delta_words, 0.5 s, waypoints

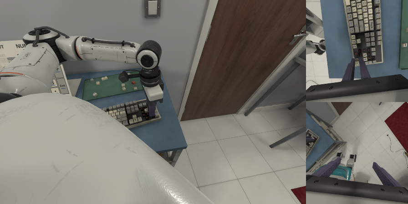R 311 72 -27, 0 100 0, 75 0 -66, 128. L -8 424 319, 0 100 0, -31 0 95, 17. Base. Head 41 49. Camera 1337, 0 75 66, 100 0 0

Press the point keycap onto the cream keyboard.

R right 0 L down 6 ccw 1 close 8 B500500500 E499499
